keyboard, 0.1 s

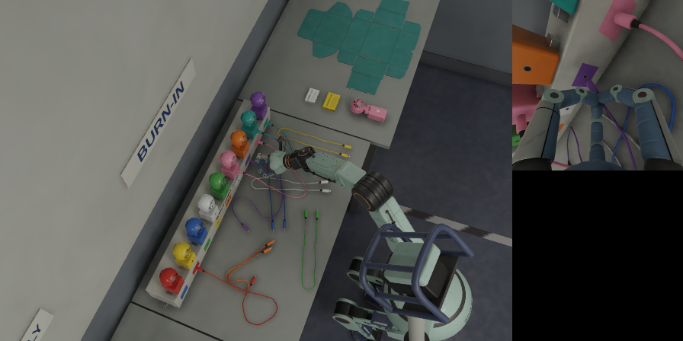R -68 1825 1015, -76 59 27, 54 81 -23, 0, tips 0 -6 131, 8 4 133, -9 4 133. Base. Camera 1868, -4 88 47, 100 4 0

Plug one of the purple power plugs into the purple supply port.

> a2 f1 x1
